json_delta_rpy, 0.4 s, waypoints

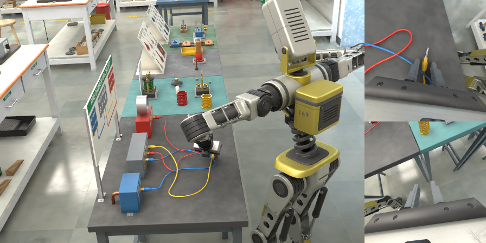R 410 -313 156, 49 41 -77, 64 -77 0, 28. L 297 242 26, 31 -53 -79, -87 -50 -1, 28. Base. Camera -1005 1377 1088, 71 -53 -46, -62 -78 -6

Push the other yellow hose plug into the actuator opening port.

{"right": {"position": {"x": 0.1, "y": 0.0, "z": 0.1}, "rotation": {"roll": 0.1, "pitch": -0.2, "yaw": -0.4}, "grip": 0.27}, "left": {"position": {"x": 3.4, "y": -5.3, "z": -8.0}, "rotation": {"roll": 0.0, "pitch": 0.0, "yaw": 0.8}, "grip": 0.27}}
